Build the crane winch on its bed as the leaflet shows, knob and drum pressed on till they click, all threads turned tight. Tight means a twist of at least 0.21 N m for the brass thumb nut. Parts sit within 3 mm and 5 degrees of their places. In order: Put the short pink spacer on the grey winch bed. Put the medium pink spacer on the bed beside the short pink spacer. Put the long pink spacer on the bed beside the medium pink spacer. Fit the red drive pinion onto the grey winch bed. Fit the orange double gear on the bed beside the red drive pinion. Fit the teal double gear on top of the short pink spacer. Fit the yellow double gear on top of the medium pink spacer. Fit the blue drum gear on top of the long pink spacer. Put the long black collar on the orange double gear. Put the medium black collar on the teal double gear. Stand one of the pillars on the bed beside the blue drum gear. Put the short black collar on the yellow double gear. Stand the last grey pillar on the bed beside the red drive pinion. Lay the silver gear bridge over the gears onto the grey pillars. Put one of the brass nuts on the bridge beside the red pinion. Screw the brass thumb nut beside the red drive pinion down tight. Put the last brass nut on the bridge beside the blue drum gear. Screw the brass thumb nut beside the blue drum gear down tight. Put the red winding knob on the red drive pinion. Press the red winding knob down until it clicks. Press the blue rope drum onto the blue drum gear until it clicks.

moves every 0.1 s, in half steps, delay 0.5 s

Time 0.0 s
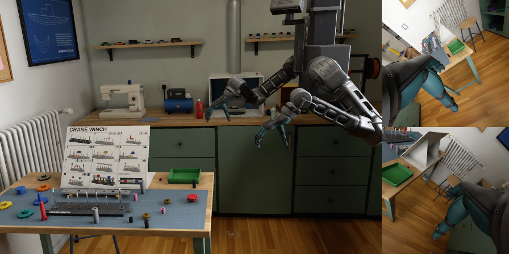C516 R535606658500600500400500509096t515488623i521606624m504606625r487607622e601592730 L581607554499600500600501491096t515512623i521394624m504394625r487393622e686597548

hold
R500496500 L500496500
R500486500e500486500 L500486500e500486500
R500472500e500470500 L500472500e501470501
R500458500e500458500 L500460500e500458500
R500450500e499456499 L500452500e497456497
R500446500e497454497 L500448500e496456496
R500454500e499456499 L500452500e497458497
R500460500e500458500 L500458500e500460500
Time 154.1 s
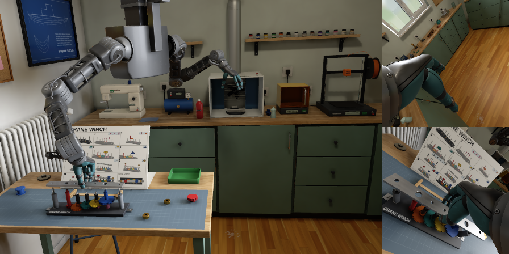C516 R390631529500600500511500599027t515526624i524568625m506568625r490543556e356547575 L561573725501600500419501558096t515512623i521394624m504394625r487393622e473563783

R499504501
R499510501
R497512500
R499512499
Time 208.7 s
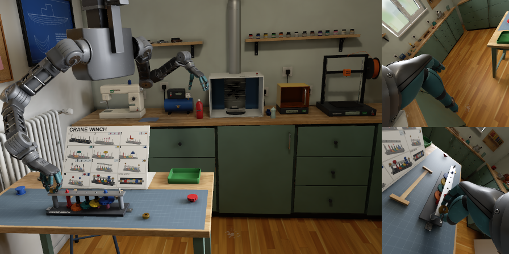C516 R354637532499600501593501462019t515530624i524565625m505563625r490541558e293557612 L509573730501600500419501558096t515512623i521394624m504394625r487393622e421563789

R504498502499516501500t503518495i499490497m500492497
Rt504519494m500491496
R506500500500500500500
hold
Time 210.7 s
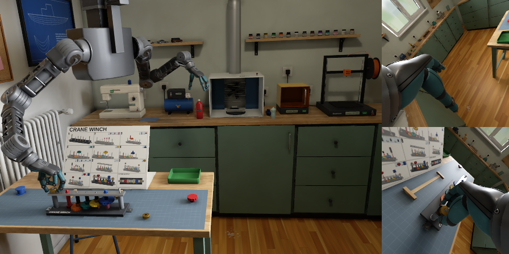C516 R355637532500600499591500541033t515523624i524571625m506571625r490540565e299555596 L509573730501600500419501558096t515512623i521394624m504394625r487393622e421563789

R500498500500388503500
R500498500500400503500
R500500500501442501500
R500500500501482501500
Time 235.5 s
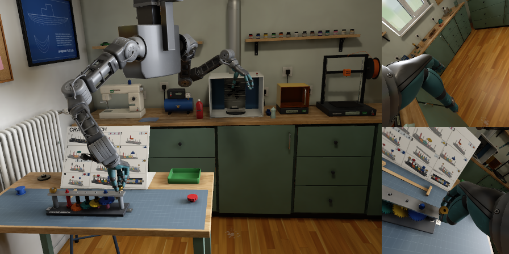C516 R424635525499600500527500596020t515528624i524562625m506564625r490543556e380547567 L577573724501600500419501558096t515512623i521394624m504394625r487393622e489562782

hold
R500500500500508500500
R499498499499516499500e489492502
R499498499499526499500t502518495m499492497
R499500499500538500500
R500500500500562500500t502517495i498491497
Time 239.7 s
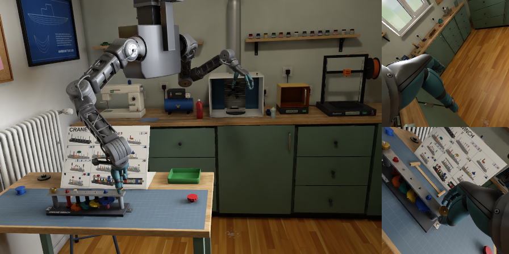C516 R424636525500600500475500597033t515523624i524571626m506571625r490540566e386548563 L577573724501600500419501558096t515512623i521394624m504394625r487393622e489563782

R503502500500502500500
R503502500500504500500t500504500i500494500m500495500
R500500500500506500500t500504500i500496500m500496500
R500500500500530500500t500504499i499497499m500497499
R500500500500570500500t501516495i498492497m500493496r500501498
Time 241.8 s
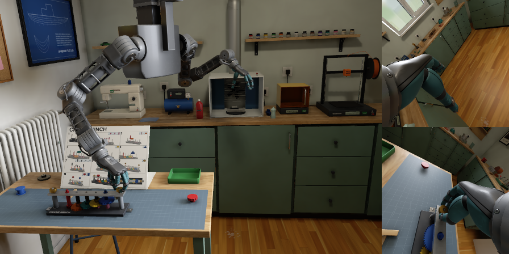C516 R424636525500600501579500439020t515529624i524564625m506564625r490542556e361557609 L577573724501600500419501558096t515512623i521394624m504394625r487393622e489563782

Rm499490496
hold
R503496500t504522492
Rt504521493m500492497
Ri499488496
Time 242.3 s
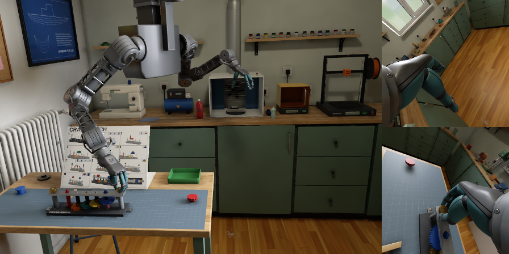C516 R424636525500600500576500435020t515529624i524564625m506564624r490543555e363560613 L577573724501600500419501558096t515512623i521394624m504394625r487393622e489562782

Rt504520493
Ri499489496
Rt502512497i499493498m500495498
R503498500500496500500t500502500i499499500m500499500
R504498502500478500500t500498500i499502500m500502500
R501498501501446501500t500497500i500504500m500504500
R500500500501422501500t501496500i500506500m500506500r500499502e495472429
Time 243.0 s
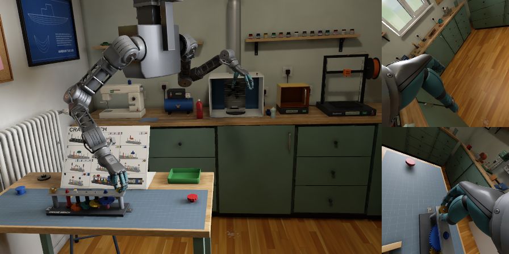C516 R424636525500600500576500435019t515529624i524564625m505563625r490543555e363560613 L577573724501600500419501558096t515512623i521394624m504394625r487393622e489562782

R499500499500406500500t500496500m501506500r500499505
R501500501501394499500t500498500m501503500r500497506
R500498497501388499500r500498506
R499498496501388501500r500499505
R499500499501388501500r500500504
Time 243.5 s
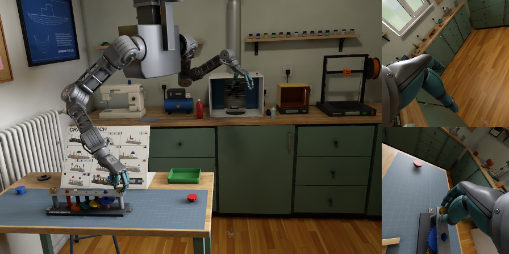C516 R424636525499600500591501457026t515525624i524567625m505567625r490543556e361555603 L577573724501600500419501558096t515512623i521394624m504394625r487393622e489562782

R500500500501388501500
R499500499501388501500
R499500499500388503500
R497500500500386503500
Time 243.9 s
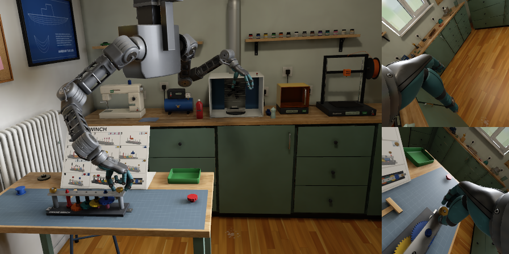C516 R425636525500600499590500543033t515523624i524570625m506571625r490540564e368552584 L577573724501600500419501558096t515512623i521394624m504394625r487393622e489562782

R499500501501390504500
R500500500501426504500
R500502500501470501500
hold
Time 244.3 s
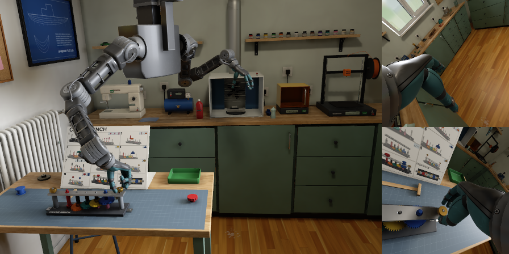C516 R425636525501600499529500596033t515523624i524570625m506571625r490540566e381550569 L577573724501600500419501558096t515512623i521394624m504394625r487393622e489562782

R500500500
Rt500503500i500497500m500497500
Rt500504500i500495500m500496500
R499500499500502500500t500504500m500496500
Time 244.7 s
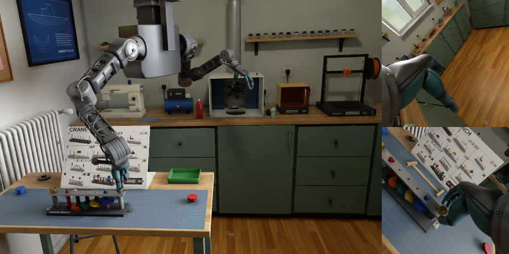C516 R425636525500600500476500597033t515523624i524570625m506571625r490540566e386549564 L577573724501600500419501558096t515512623i521394624m504394625r487393622e489562782

R499500499500504500500t500504500i500495500m500496500
R500500500499508501500t500504500m500496500
R500502500499542501500t500501500i499500500
R500502500499582499500t501510497i499495498m500497498r500500499
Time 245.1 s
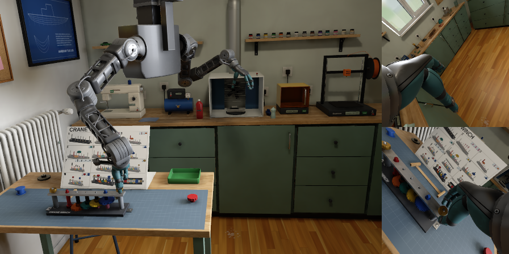C516 R425636525500600500475500597030t515524624i524569625m506569625r490540566e387549564 L577573724501600500419501558096t515512623i521394624m504394625r487393622e489562782

R499502501499606499500t502522493i498488496m499491496r500500497
R499500501500612500500t504530488i498483494m499487494
R500500500500612500500t504532487i498483494m499487494r500500497
R501500501499612499500t505532487m500487495r500500497
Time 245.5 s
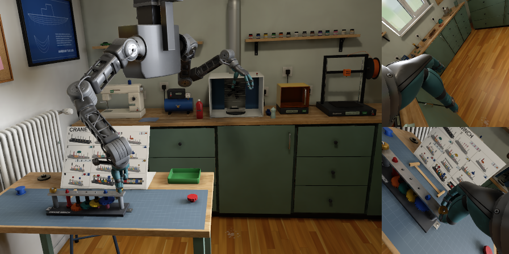C516 R425636525499600500482500598023t515527624i524565626m506565625r490540566e386549564 L577573724501600500419501558096t515512623i521394624m504394625r487393622e489562782

R500500503499612499500t505530488i497484495e437510586
R500500503499612499500t505528490i497486496m500489496r500500497
R501500501499610499500t505525491i497488496m500490496
R501500501499608499500t504521493i498489497m500492497r500501497
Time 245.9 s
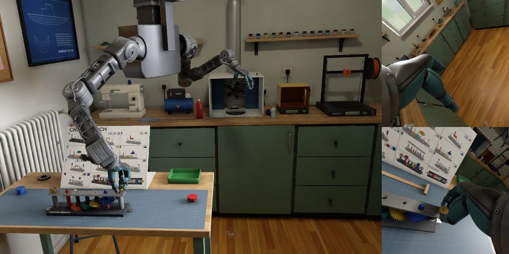C516 R425636525499600500556500583019t514529624i524564625m506563624r490540563e375550574 L577573724501600500419501558096t515512623i521394624m504394625r487393622e489562782

R503500503499602499500t503516495i498491497m500494498e482524597
R503500503497596500500t503513496i498493497m500495498r500501498e512554610
R503500503497580500500t503511497i498493498m500496498r500501499
R504500502497544500500t503512497i498492498m500495498r500501499
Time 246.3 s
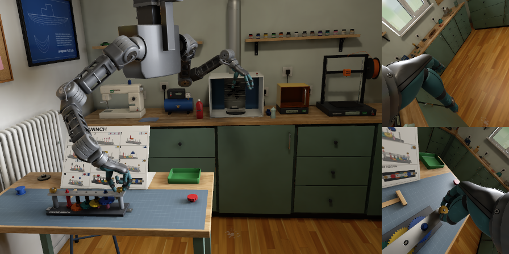C516 R424636525499600501600501505019t514529624i524564625m506563625r490540559e364553593 L577573724501600500419501558096t515512623i521394624m504394625r487393622e489563782

Rt504518495i499489497m500492497r500502499
Rt504519494
Rt503515496i499492498m500495498
Rt502509498i499495499m500497499
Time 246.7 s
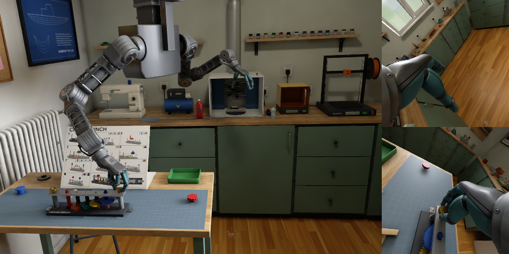C516 R424636525500600501579500439020t514529624i524564625m506564625r490542557e364561613 L577573724501600500419501558096t515512623i521394624m504394625r487393622e489562782

R504500502500494500500t500502500i499499500m500499500r500499500
R501500501500478500500t500498500i500502500m500502500e494490481
R501502501500444500500t500497500i500504500m500504500e489476448
R501502501501414501500t500495500i500506500m500506500r500499502
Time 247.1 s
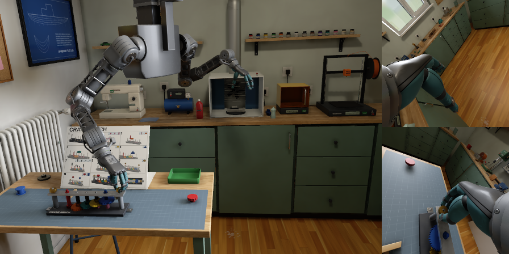C516 R424636525500600500576500435020t515529624i525564625m507564625r490543556e364562614 L577573724501600500419501558096t515512623i521394624m504394625r487393622e489562782

R500500497501396501500m500506500r500499505e509478408
R501498499501390499500t500498500m500503500r500498506
R503498500501388499500r500498506
R501498499501388501500r500499505
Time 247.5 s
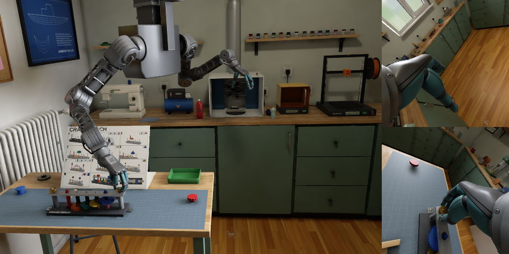C516 R424636525500600500591500459027t515526624i524567626m507567625r490543556e363559610 L577573724501600500419501558096t515512623i521394624m504394625r487393622e489562782

R500498497501386501500
R499500499501386501500r500500502
R499500499501388501500
R499500499501388501500
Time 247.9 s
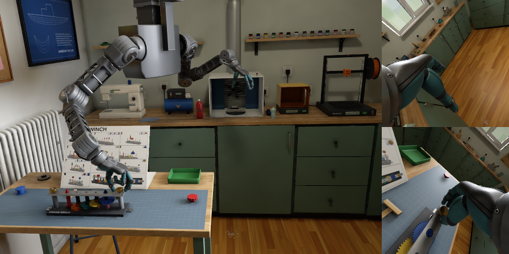C516 R425636525500600499593500537033t515523624i524571626m507571625r490540563e367555590 L577573724501600500419501558096t515512623i521394624m504394625r487393622e489562782

R500498500500388503500
R500500500501394504500
R500500500501434504500
R500500500501476501500
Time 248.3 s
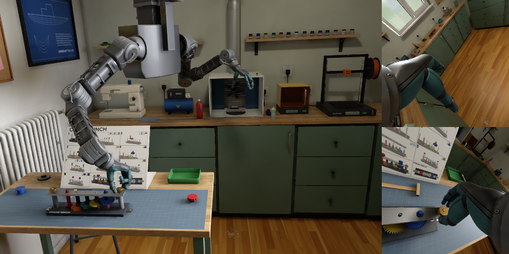C516 R425636525501600499544500590033t514523624i524571626m507571625r490540566e379551572 L577573724501600500419501558096t515512623i521394624m504394625r487393622e489562782

hold
hold
hold
hold
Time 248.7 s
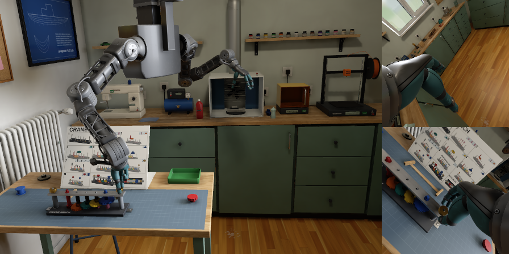C516 R425636525500600500477500597033t514523624i524571626m507571625r490540566e387550564 L577573724501600500419501558096t515512623i521394624m504394625r487393622e489562782

hold
hold
hold
R499502499500502500500t501505500i500494500m500496501
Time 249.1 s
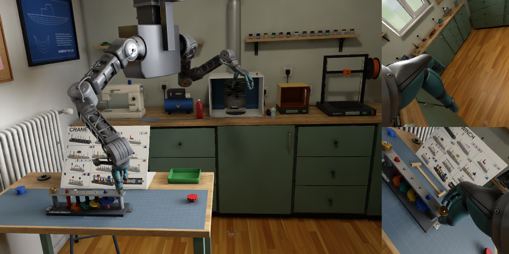C516 R425636525500600500475500597033t514523624i524571626m507571625r490540566e387550564 L577573724501600500419501558096t515512623i521394624m504394625r487393622e489562782

R499502499500504500500
R500500500500504500500t500505500i500493500m500495500
R500500500500512500500t500504500m500495500
R500500500499550499500t501509498i499494498m500495498r500501499
R499500501497588500500t502516495i498491497m499493497r500500497
R497500500500608500500t502519493i498489496m499492496
R500500500500612500500t503520493m500492496r500500497
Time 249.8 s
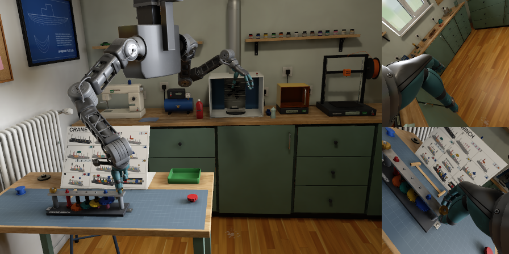C516 R425636525500600500477500597025t515527625i524566626m506567626r490540566e387550564 L577573724501600500419501558096t515512623i521394624m504394625r487393622e489562782

R500500500499612499500t504521493i498489496m500491496r500500497
R500498500499612499500t505525491i497487496m500489496r500500497
R500498500499612499500r500500497
R500500500499612499500r500501497e448512595
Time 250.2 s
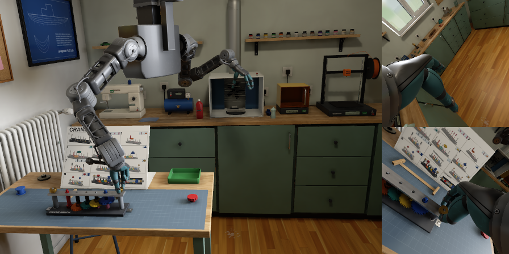C516 R424636525500600500531500595020t514529624i524564625m506565625r490540563e381551569 L577573724501600500419501558096t515512623i521394624m504394625r487393622e489562782

R500500500499612499500t505524492i498488496m499490496
R500498500499610499500t505521493i498489496m499491496r500501498e469514597
R501498501499604499500t504519494m500492497e493534603
R503498500499596499500t503518495i498489497r500501499e512544597
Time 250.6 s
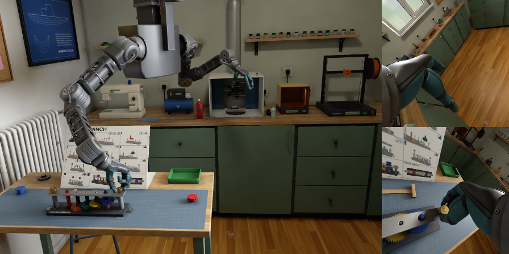C516 R424636525499600500587501550020t514529624i524564625m506564625r490540560e369554585 L577573724501600500419501558096t515512623i521394624m504394625r487393622e489562782

R501498499499570499500t503517495i498490497m500493497r500501499
R501498499497532500500r500501499
R501498499499508501500t504514496i498492498m500494498r500501499
Rt503510497i499493498m500496498
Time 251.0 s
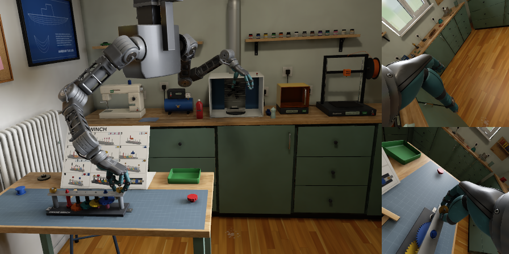C516 R424636525500600501592500462020t515530624i524564625m506564625r490541557e363558606 L577573724501600500419501558096t515512623i521394624m504394625r487393622e489562782

hold
Ri499493498
R501498499500496500500t501505499i499497499m500498499
R501498499500492500500t500501500i500501500m500500501
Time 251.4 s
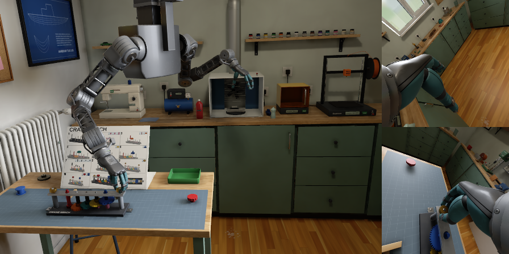C516 R424636525500600500576500435020t515529624i524564626m506565625r490543556e365563615 L577573724501600500419501558096t515512623i521394624m504394625r487393622e489563782

R500500500500468500500t500498500i500503500m500503500
R500500500501434501500t500497500i500505500m500505500e485468435
R499500499501408501500t500496500i500506500m500506500r500499503
R500500500503396500500i500504500m500503500r500497506
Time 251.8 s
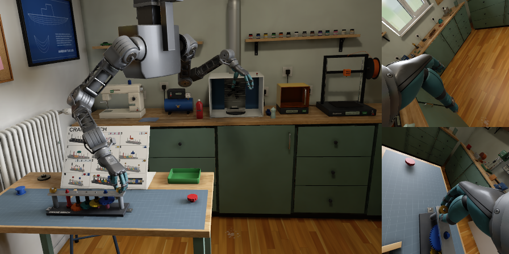C516 R424636525500600500576500435021t515528624i524564626m506565625r490543555e365563615 L577573724501600500419501558096t515512623i521394624m504394625r487393622e489563782

R500500500503390500500r500497507
R500500500501386499500r500499506
R500500500501386499500r500500504
R500500500501388501500r500500503
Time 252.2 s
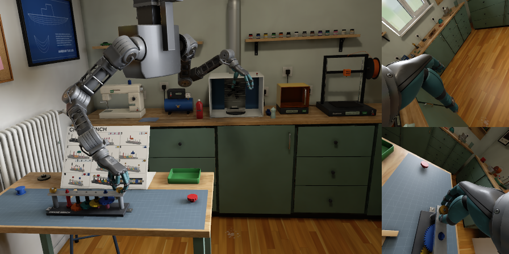C516 R424636525499600500598501482032t515524624i524570626m506571625r490542557e363557603 L577573724501600500419501558096t515512623i521394624m504394625r487393622e489562782

R499500499503388503500
R499500499503388503500
R499500501501388501500
R500500503500388503500
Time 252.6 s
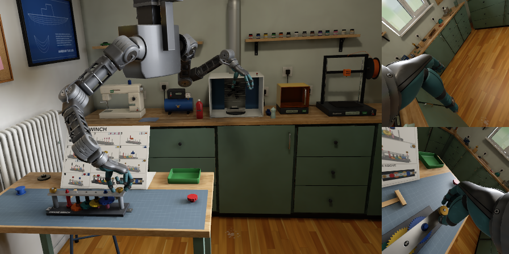C516 R424636525501600499585500552033t515523624i524571626m506571625r490540564e371554583 L577573724501600500419501558096t515512623i521394624m504394625r487393622e489562782

R500500500500404503500
R500500500501446501500
hold
R499500501
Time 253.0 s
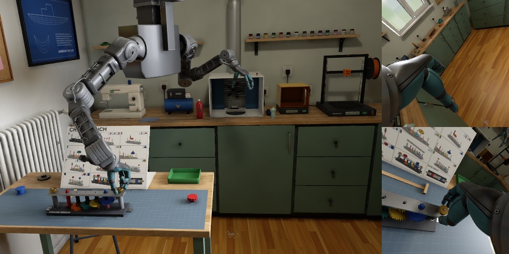C516 R425636525501600500509500600033t515523624i524571626m506571625r490540566e383551568 L577573724501600500419501558096t515512623i521394624m504394625r487393622e489562782

hold
Rt500505500i500494500m500496500
R500500500500502500500
R500500500500504500500t500505500i500494500m500496500
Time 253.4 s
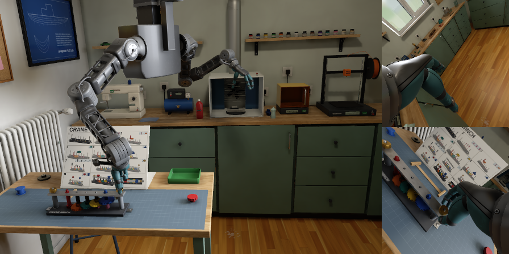C516 R424636525500600500475500597033t515523624i524571626m506571625r490540566e387550564 L577573724501600500419501558096t515512623i521394624m504394625r487393622e489562782

R500500500500506500500t500504500i500496500m500496500
R500500500500522500500t501509498i499495499m500497499
R500500500500562500500t502520494i498490497m500492497r500500497
R500500500500596500500t503526490i498486495m500489495
R499500501500610500500r500500497
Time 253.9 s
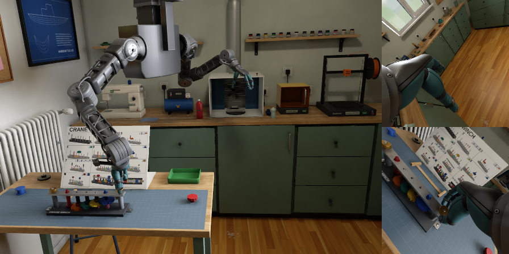C516 R425636525500600500476500597024t515527624i524566626m506567625r490540566e387550564 L577573724501600500419501558096t515512623i521394624m504394625r487393622e489562782

R501500501500612500500t504526490i497485495m500488495r500500497
R501500501499612499500t505525492i497486496
R501500501499612499500t505523492i497487496m499490496r500500497
R501500501499612499500t504521493i498489496m499491497r500501497
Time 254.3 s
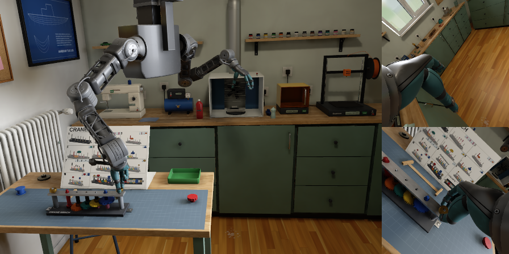C516 R425636525500600500507500600020t514530624i524564626m506565625r490540564e383551568 L577573724501600500419501558096t515512623i521394624m504394625r487393622e489562782

R501500501499612499500t504517495i498491497m499493498
R501500501497612500500t503515496i498492498m500495499r500501498
R501500501497608500500t503514496r500501498e475518601
R501500501499602499500t503513496m500495498e497532599
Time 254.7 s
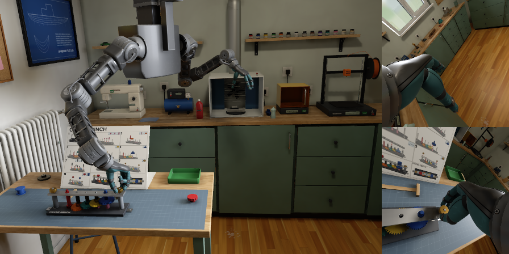C516 R424636525500600500579500562019t514530624i524563626m507564624r490540561e371553582 L577573724501600500419501558096t515512623i521394624m504394625r487393622e489562782

R503500500499592499500t502512497i498492498m500495498r500501499
R503500500497558500500t502511497r500501499
R503498500497522500500
Rt503512497
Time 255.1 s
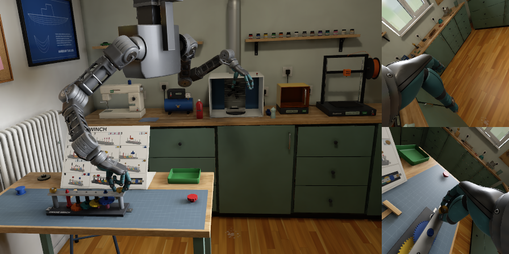C516 R424636525499600501599501484020t515529624i524564626m506564625r490541557e363557603 L577573724501600500419501558096t515512623i521394624m504394625r487393622e489562782

R501500499
Rt502510498i499494498m500496499
R501500499500496500500t501504499i500498499m500499499
R500500500500488500500t500499500i500501500m500501500
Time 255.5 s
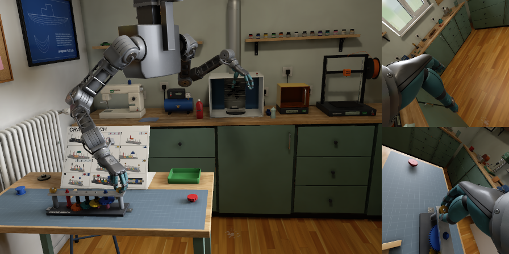C516 R424636525500600500576500435020t514529624i524564626m506564625r490543556e365562615 L577573724501600500419501558096t515512623i521394624m504394625r487393622e489562782

R500500500501458501500t500498500i500503500m500504500e487480461
R500500500501424501500t500496500i500505500m500505500
R499500499500402500500t500494500i500507500m500507500r500498504
R500500500500392500500t500496500i500505500m500503501r500499505
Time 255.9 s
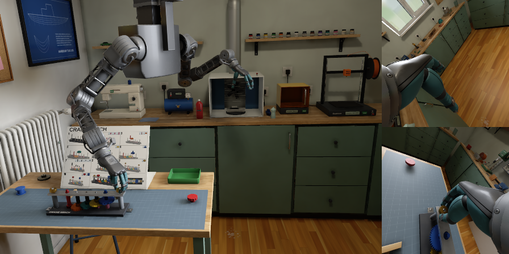C516 R424636525500600500576500436021t515528624i524564626m506564625r490543555e365562615 L577573724501600500419501558096t515512623i521394624m504394625r487393622e489562782

R503500500501388499500t500499500i500502500r500500507
R501500499503388500500m500499500r500499506
R500498497501388501500i500499500r500499505
R499498499501388501500
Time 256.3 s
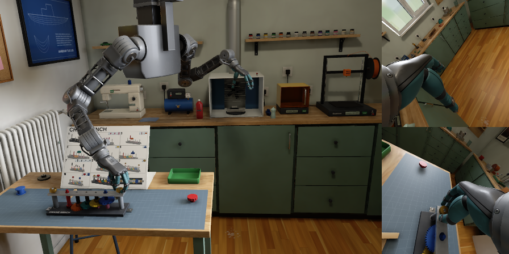C516 R424636525499600500598501479031t515524625i524569626m506570625r490542556e363557602 L577573724501600500419501558096t515512623i521394624m504394625r487393622e489563782

R499500501501388501500
R499500501501388501500
R500500500501386501500
R500500500500388503500
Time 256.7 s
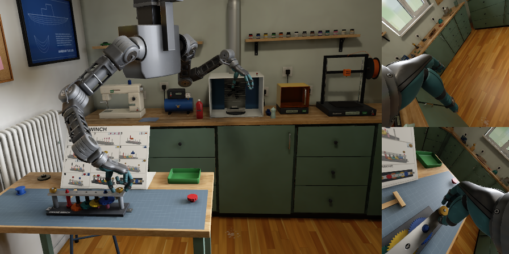C516 R425636525500600499582500557033t515523625i524571626m506571625r490541565e372553581 L577573724501600500419501558096t515512623i521394624m504394625r487393622e489563782

R500500500500416503500
R500500500501460501500
R500500500501490501500
hold
